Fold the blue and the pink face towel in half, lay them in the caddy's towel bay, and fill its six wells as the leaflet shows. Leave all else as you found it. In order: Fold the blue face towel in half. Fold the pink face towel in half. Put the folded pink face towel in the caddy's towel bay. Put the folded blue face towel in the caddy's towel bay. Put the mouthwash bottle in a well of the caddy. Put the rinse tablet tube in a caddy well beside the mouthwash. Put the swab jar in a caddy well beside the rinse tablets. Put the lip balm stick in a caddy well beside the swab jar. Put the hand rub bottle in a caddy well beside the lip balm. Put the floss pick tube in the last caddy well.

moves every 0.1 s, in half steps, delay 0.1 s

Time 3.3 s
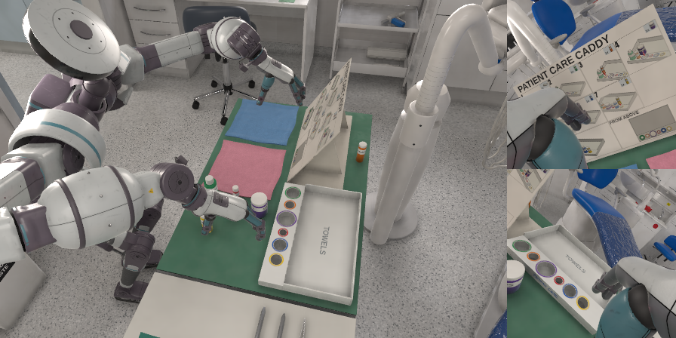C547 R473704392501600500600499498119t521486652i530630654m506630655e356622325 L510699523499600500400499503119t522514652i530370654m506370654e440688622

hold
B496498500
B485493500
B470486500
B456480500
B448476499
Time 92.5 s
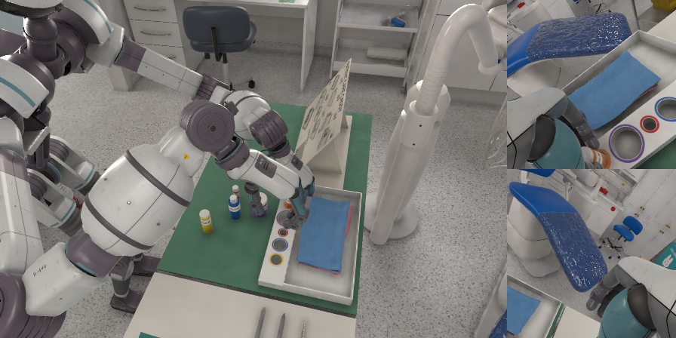C547 R501653368500600500594500467045t521525653i530591654m506591655e392647313 L514726436482598507407481533018t521462653i530426654m506421654e447699539

R483512491 Lt501496499i500502499m500502499
R465528481500498500500 Lt499500500i500501500m500501500
R441546465 Lt500501500i500499500m500499500
R427556457500496500500 L499496499
R417562452500496500500 L500480500t500501500i500498500m500498500
R416562454501496501500 L499456499i500498500
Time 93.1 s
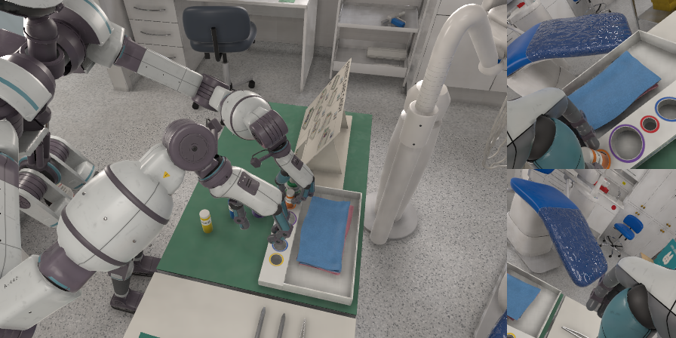C547 R491661362500600500595499468045t521525653i530591654m506591655e377647307 L514726436482598507407481533021t521464653i530425654m506420654e447699539

R416562454501496501500 L494428500499502499500t500505500i500494500m500495500
R416562454500496500500 L482416498499504496500t500508500i500489500m500492500e520472506
R416564454500496500500 L448438498496512490500t500511500i500487500m500489500e501492527
R416564454501496501500 L414472498493518484500t500511500i500487500m500489500e477520545
R416562454503496500500 L398514499493520482500t500512500i500488500m500489500e456542555
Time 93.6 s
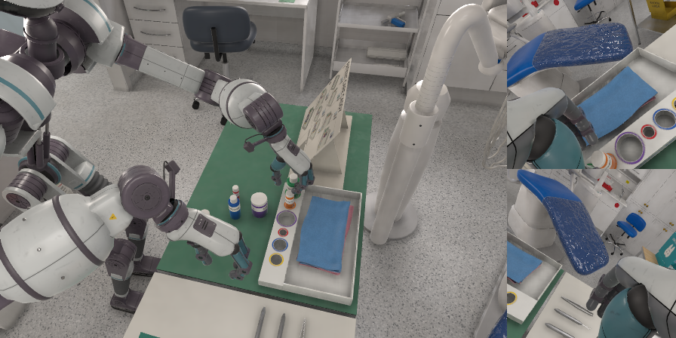C547 R470677351500600499596499472045t521525653i530591654m506591655e345634300 L510710435486599505408485536039t521472653i530413654m506411654e450694540

R420558455503496500500 L407536499493518482500t500511500i500489500m500490500e451546553
R434548464 L429546496493516487500
R454538473500498500500 L455542497496510493500
R478520486 L482524498
L494512500500502500500
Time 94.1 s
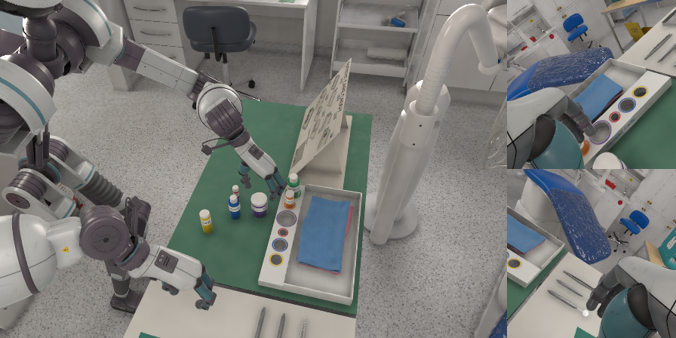C547 R452690342500600500597500474045t521525653i530591654m506591655e323613302 L490717435500600500413500549067t521486653i530399654m506398654e439704552

R501500499501500501500
L500500500
hold
hold
hold
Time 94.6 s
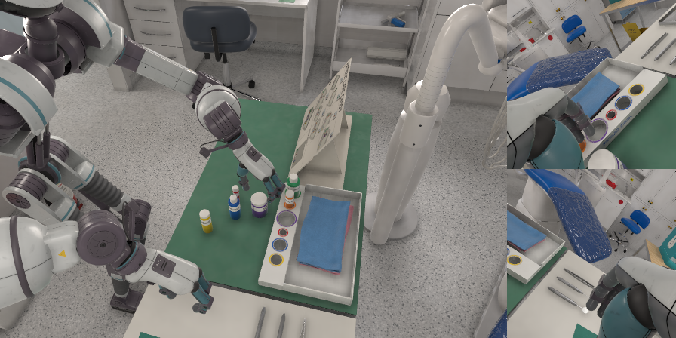C547 R451691341500600500597500475045t521525653i530591654m506591655e322612302 L490718435501600500413500550068t521486653i530398654m506398654e439705553

L501514499t500498500i500502500m500502500
L501528499499500501500t500495500m500501500
L499544499t501492500i500504500m500501500
L499548501t500499500i500501500
L499546501t500502500m500501500
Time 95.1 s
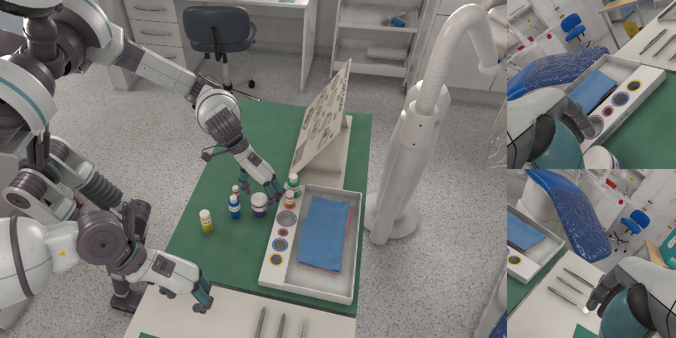C547 R451691341500600500597500475045t521525653i530591654m506591655e322612302 L489724434500600500413500550060t522481653i530401654m506399654e437706553

L500534500
L500520500m500501500
hold
hold
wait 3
L499500499
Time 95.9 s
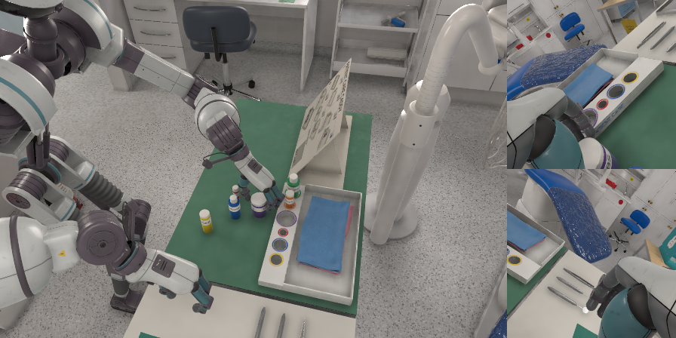C547 R451691341500600500597500475045t521525653i530591654m506591655e322612302 L490730435500600500413500550063t521483653i530401654m506400654e434709554

hold
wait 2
Lt500497500i500503500m500503500
L500498500t500495500i500505500m500505500
Lm500505500
Lt500496500i500504500m500505500
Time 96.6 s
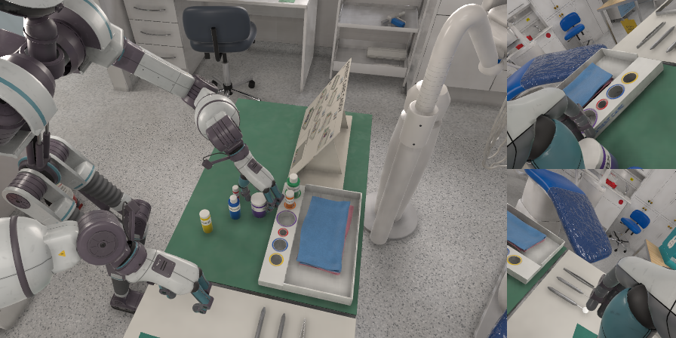C547 R451691341500600500597500475045t521525653i530591654m506591655e322612302 L489730434500600500413500550056t521480653i530405654m506404654e434709554

Lt500496500i500504500m500505500
Lm500505500
Lt500496500i500503500m500505500
Lt500501500i500503501m499500500
Li500503501m500499500
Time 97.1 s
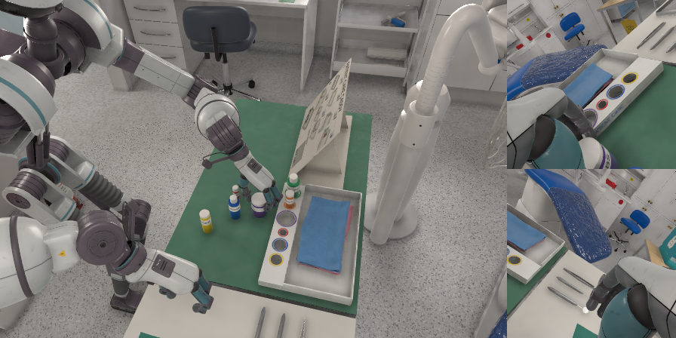C547 R451691341500600500597500475045t521525653i530591654m506591655e322612302 L489730434500600500413500550047t522477653i530409654m506409655e434709554

Li500504500
Lt500497500i500501500m500501500
Lt500492499i500503499m500503499
Lt501488499i500505499m500504499
Lt501488498i500506498
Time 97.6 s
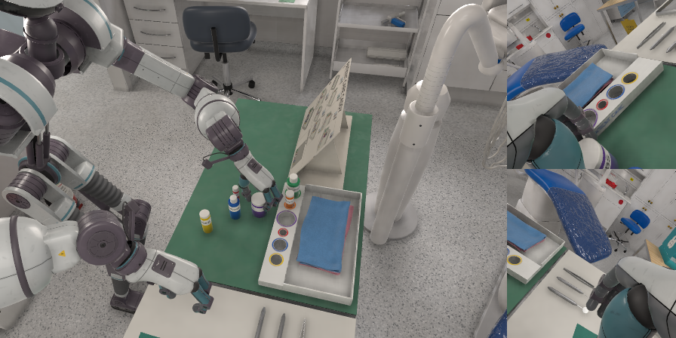C547 R451691341500600500597500475045t521525653i530591654m506591655e322612302 L489730434500600500413500550046t521477653i530412655m506410654e434709554

Li500507498m500504499
Lm500505499
Li500508499
hold
hold
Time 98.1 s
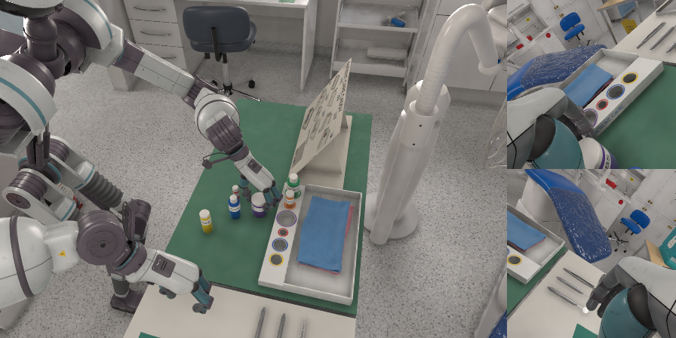C547 R451691341500600500597500475045t521525653i530591654m506591655e322612302 L489730434500600500413500550044t522476653i530412654m505410654e434709554

hold
L500490500
L501474499500498500500e516486496
L510458490500492500500
L524452476500480500500
R499502499 L541454462501472501500
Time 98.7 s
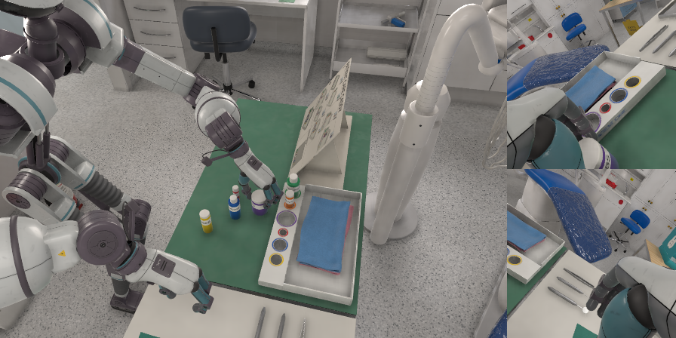C547 R451691341500600500597500475045t521525653i530591654m506591655e322612302 L490727434500600500413500549044t522476653i530413655m505411654e436707553

L557454455500470500500
L570464457501474499500
L581474463501480499500
L572494474501488499500e527474454
L547514485e512486480
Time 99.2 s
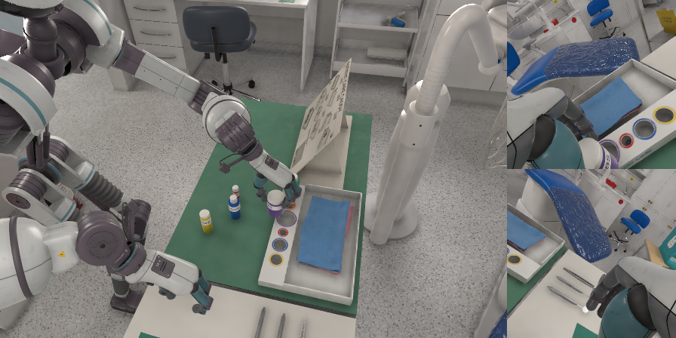C547 R451691341500600500597500475045t521525653i530591654m506591655e322612302 L504716424499600500404499528044t522476653i530413654m505411654e444703534

L520522495
L504514499
hold
hold
hold
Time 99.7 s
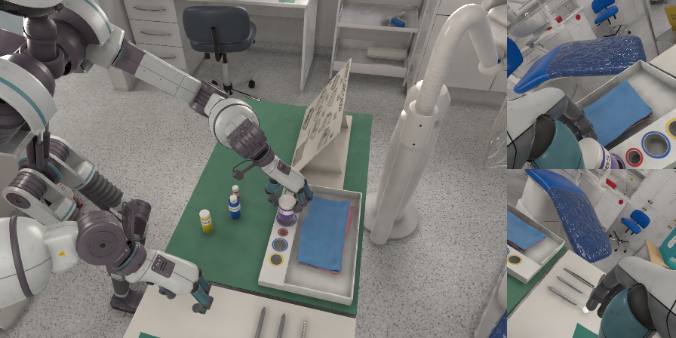C547 R451691341500600500597500475045t521525653i530591654m506591655e322612302 L511718422500600500403500525044t522476653i530413655m505411654e446701531

L501508501
L501514501
L501520501
L501518499
L500522500
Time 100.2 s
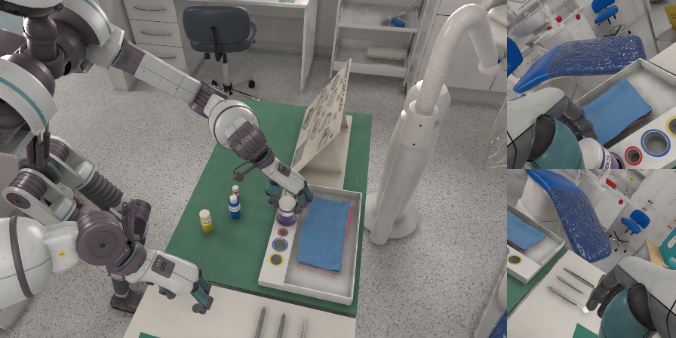C547 R451691341500600500597500475045t521525653i530591654m506591655e322612302 L511721422500600500403500525044t522476653i530413655m505411654e445702531

L500524500
L500526500
L500524500
L500518500
L500512500
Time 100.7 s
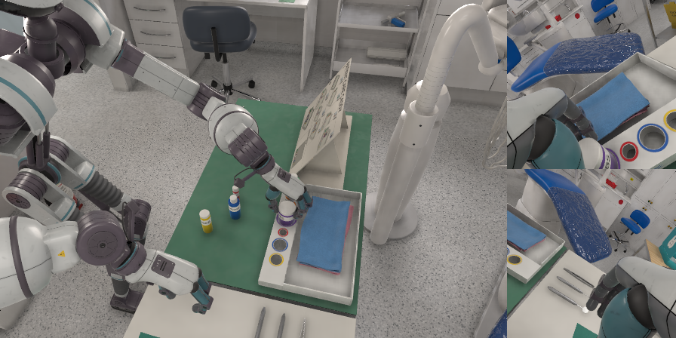C547 R451691341500600500597500475045t521525653i530591654m506591655e322612302 L511727422500600500403500525044t522476653i530413655m505411654e443704532

L500506500
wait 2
Lt501494500i500503500m500502500
L500502500t500501500i500501500m500501500
Li500499500m500499500
hold
Lt500500499i500499500m500498500
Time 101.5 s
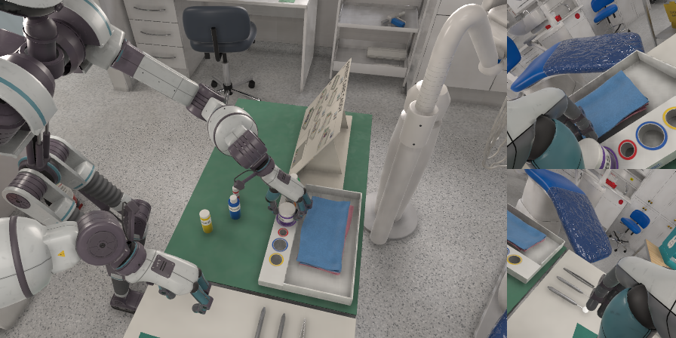C547 R451691341500600500597500475045t521525653i530591654m506591655e322612302 L511728422500600500403500525047t521478653i530412655m505410654e442705532

Lt500501500i500499500
Lt500505500i500494500m500495500
Lt500508500i500489500m500492500
Lt500505500i500491500
Lt500501500
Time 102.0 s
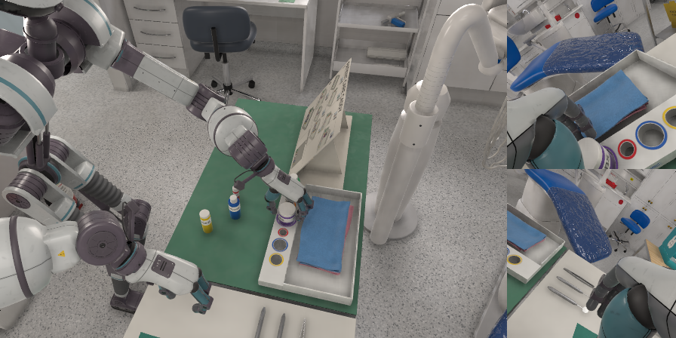C547 R451691341500600500597500475045t521525653i530591654m506591655e322612302 L511728422500600500403500525057t521482653i530405655m505404654e442705532

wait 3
L500498500
L500488500
L500470500
L491448506e517482503
L476430515e517480511
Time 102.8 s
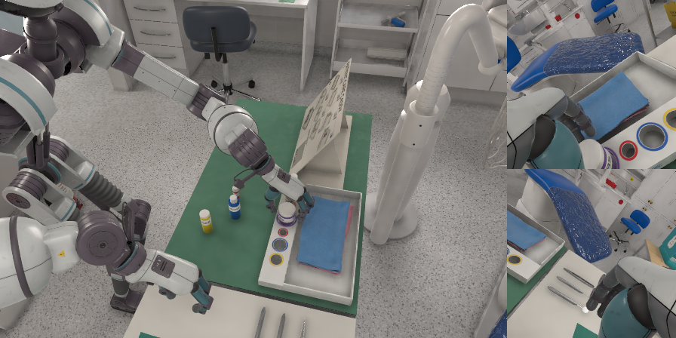C547 R451691341500600500597500475045t521525653i530591654m506591655e322612302 L511726422500600500403500525063t521484653i530400655m505401654e443704532

L454430528e508488523
L433440537e495500532
L417462547e485510542
L412478553e478516549
L410496554500498503500e470522552
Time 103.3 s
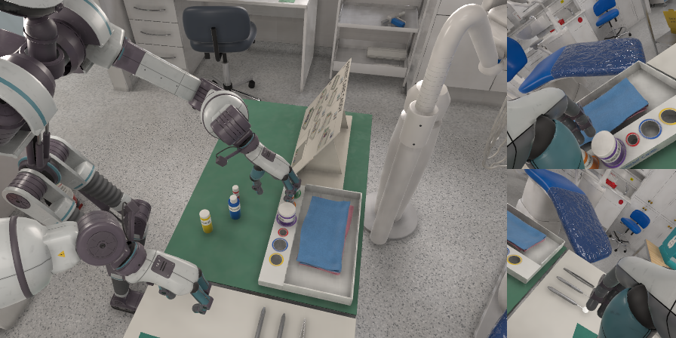C547 R451691341500600500597500475045t521525653i530591654m506591655e322612302 L499711429501600500403501525063t521484653i530400655m505401654e444703539

L412508553
L413524551
L419538549
L430542540
L449538531e467518541
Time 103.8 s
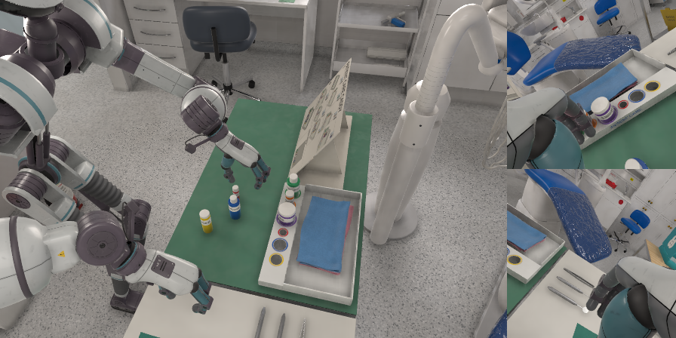C547 R451691341500600500597500475045t521525653i530591654m506591655e322612302 L477714443501600499403501525063t521484653i530400655m505401654e434710552

L469524517
L487512507
hold
L500502500
hold
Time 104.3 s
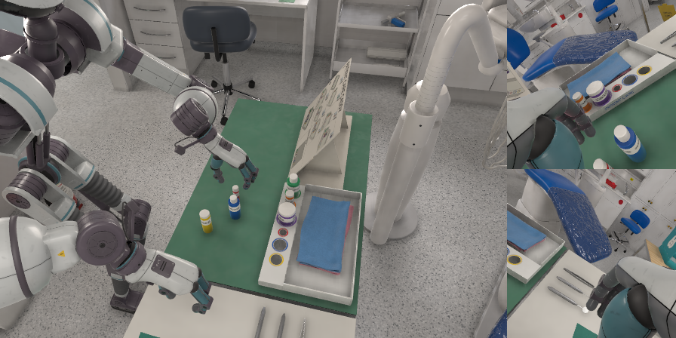C547 R451691341500600500597500475045t521525653i530591654m506591655e322612302 L470719447500600500403500525063t521484653i530400655m505401654e429712558

L500504500t500497500i500502500m500502500
L503520503t500494500i500505500m500505500
L504540504t500491500i500509500m500508500
L504554504t500489500i500510500m500510500
L501552501t500490500i500511500m500511500
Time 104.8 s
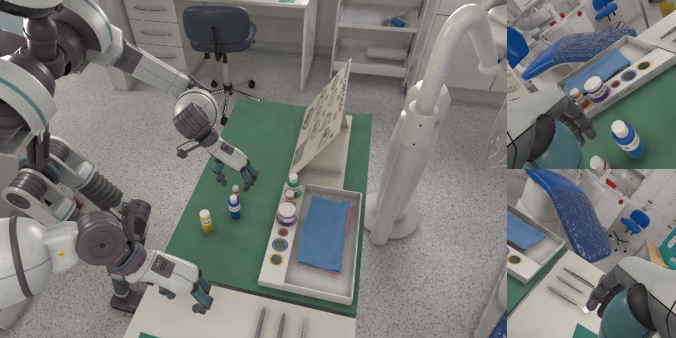C547 R451691341500600500597500475045t521525653i530591654m506591655e322612302 L470724448500600500403500524049t521476653i530407655m505407654e427713559

L499534501t500497500i500505500m500505500
Lt500498500i500504500m500504500
Lt500498500
Lt500499500i500503500
Li500501500
